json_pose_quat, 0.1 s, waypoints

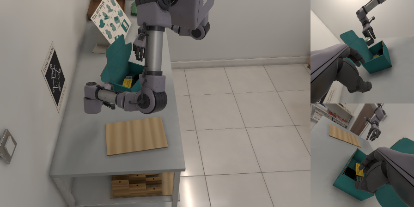R 300 -123 139, 0 21 -98, 0 98 21, 31, tips 15 24 124, 23 70 125, 5 69 125, -11 40 66, -27 38 59. L 292 244 146, 15 -43 -89, -30 84 -46, 55, tips 15 -12 124, 24 -82 125, 5 -82 125, -11 -40 66, -27 -38 59. Base. Camera -367 1013 1110, 32 -62 -72, -90 -44 -2
{"right": {"position": [0.300, -0.123, 0.139], "rotation": [0.001, -0.002, 0.994, 0.106], "gripper": 0.031, "thumb": [0.015, 0.024, 0.124], "index": [0.023, 0.070, 0.125], "middle": [0.005, 0.069, 0.125], "ring": [-0.011, 0.040, 0.066], "little": [-0.027, 0.038, 0.059]}, "left": {"position": [0.292, 0.244, 0.146], "rotation": [0.040, -0.168, 0.957, -0.232], "gripper": 0.055, "thumb": [0.015, -0.012, 0.124], "index": [0.024, -0.082, 0.125], "middle": [0.005, -0.082, 0.125], "ring": [-0.011, -0.040, 0.066], "little": [-0.027, -0.038, 0.059]}, "base": [0.000, 0.000, 0.000]}

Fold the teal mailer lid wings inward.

{"right": {"thumb": [0.014, 0.022, 0.124], "middle": [0.005, 0.069, 0.124], "ring": [-0.012, 0.040, 0.066]}, "left": {"gripper": 0.052, "thumb": [0.053, -0.039, 0.118], "index": [0.026, -0.109, 0.120], "middle": [0.005, -0.103, 0.126], "ring": [-0.011, -0.043, 0.083], "little": [-0.027, -0.038, 0.067]}}
